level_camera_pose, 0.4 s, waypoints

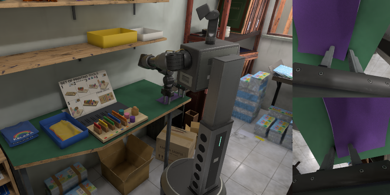R 343 881 1777, 0 100 0, -69 0 72, 35. L 198 881 1641, -1 100 0, 69 0 -72, 37. Base. Camera 895, 1 46 89, 100 -2 0
R586720694500600500431500572035 L549720660499600500569500428037 B500500500

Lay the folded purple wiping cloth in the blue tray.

R586721694501600500431500572033 L549721660499600500569501428034
